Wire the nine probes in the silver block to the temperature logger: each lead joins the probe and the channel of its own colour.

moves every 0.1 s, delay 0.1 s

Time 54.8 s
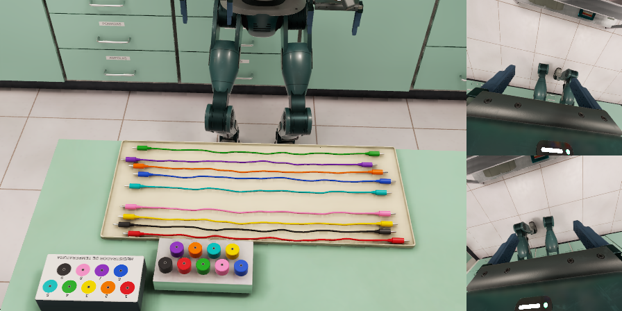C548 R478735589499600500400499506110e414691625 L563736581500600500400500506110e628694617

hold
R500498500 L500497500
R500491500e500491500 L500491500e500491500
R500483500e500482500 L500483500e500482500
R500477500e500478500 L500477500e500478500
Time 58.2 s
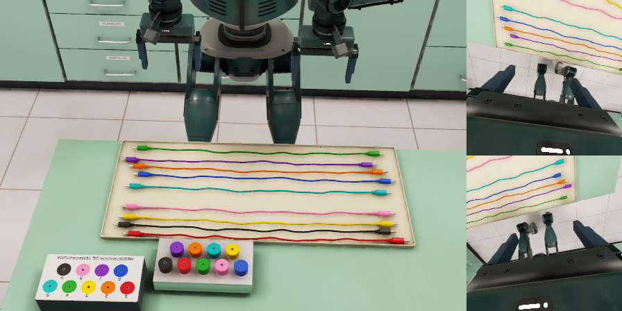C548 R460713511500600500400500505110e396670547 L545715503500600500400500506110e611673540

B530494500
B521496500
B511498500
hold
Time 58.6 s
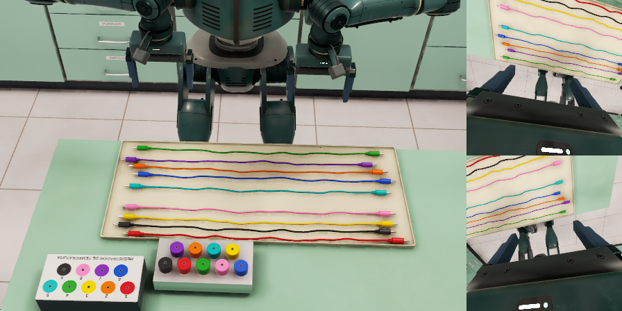C548 R457713497499600500400500505110e392670533 L542715489500600500400500505110e607673526

hold
hold
hold
hold
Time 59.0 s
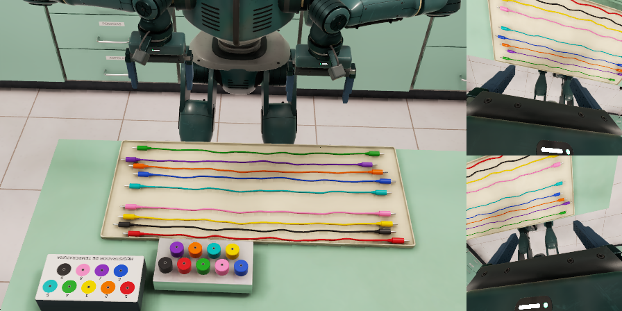C548 R457713496499600500400499505110e392670532 L542715489500600500400500506110e607673525

hold
R503501501501500499500
R507502501502501496500
R512504501503502493500
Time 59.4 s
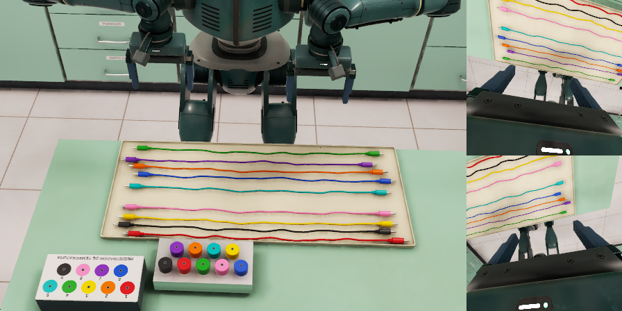C548 R458714496501600501400501505110e392670532 L542715489500600500400500506110e607673525

R516505502504503491500e500503498
R521505503506503489500e502502497
R526504503507504486500e501505496
R530504502508506484500e500508495
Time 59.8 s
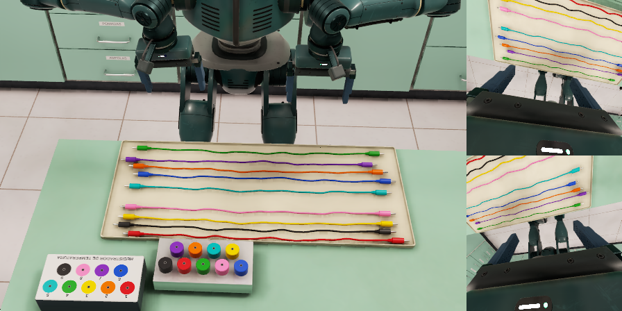C548 R466716497516598508402515510110e393672530 L542715489500600500400500506110e607673525

R533502501510509481500e501508495
R536499500512510479500e500510495
R539495498513512478500e501512493
R540491494515515477500e501513493
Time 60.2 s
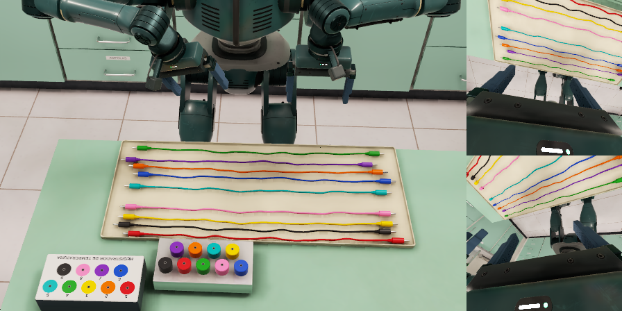C548 R481716498545587518412540528110e393675528 L542715489500600500400500506110e607673525

R540488489517518476500e500514494
R538485482518521475500e501516493
R534482474520523474500e500517494
R529481465522526474500e501516494
